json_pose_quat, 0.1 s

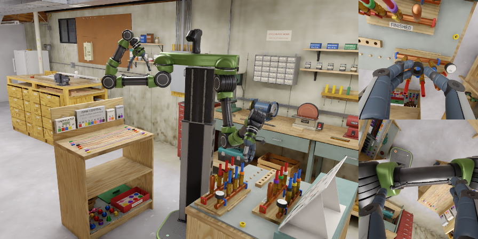R 144 -380 1553, 0 0 -100, 39 -92 0, 126, tips 0 -75 146, 12 74 147, -12 74 147. L 440 447 1140, 0 0 -100, 96 -27 -1, 19, tips 0 18 145, 12 -17 146, -12 -19 146. Base. Camera 1864 570 1733, -90 -33 -27, -35 93 3
{"right": {"position": [0.144, -0.380, 1.553], "rotation": [0.002, -0.980, -0.197, -0.001], "gripper": 0.126, "thumb": [0.000, -0.075, 0.146], "index": [0.012, 0.074, 0.147], "middle": [-0.012, 0.074, 0.147]}, "left": {"position": [0.440, 0.447, 1.140], "rotation": [0.003, -0.795, -0.606, 0.001], "gripper": 0.019, "thumb": [0.000, 0.018, 0.145], "index": [0.012, -0.017, 0.146], "middle": [-0.012, -0.019, 0.146]}, "base": [0.000, 0.000, 0.000]}

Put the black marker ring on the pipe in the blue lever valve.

{"left": {"position": [0.478, 0.392, 1.139], "rotation": [-0.002, -0.808, -0.589, -0.002], "gripper": 0.004, "thumb": [0.000, 0.012, 0.143], "index": [0.012, -0.013, 0.145], "middle": [-0.012, -0.013, 0.144]}}
